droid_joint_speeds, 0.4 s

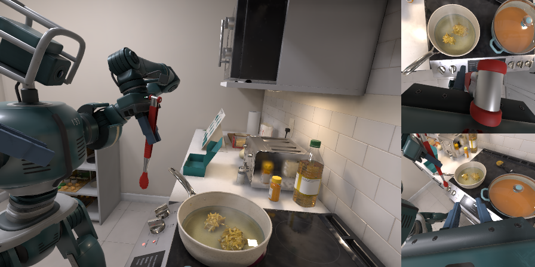R joints 141 74 -107 110 -41 68 -28, 401 -213 369, 30 73 -61, 93 -37 1, 36. L joints 133 30 -91 112 -74 92 85, 392 71 318, 43 1 -90, 4 -100 1, 13. Torso joints 424. Base. Camera 691 -378 470, -34 91 -24, 93 36 6

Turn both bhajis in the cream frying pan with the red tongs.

[0.00, 0.00, 0.00, 0.00, 0.00, 0.00, 0.00, 0.68, 0.00, 0.00, 0.00, 0.00, 0.00, 0.00, 0.00, 0.92, 0.000, 0.000, 0.000, 0.000]
